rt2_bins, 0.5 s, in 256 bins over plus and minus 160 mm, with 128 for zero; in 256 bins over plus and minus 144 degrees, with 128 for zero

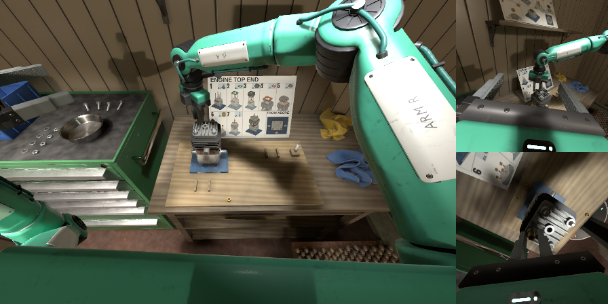R 618 135 245, 0 0 -100, -72 -70 0, 23. L 416 352 481, 79 -61 -7, -61 -78 -10, 110. Base. Head 2 50. Camera 132 6 642, 64 3 -77, 4 -100 0

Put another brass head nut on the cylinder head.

0 129 127 133 128 128 128 184 128 128 128 128 128 128 0 128 128 128 128 128
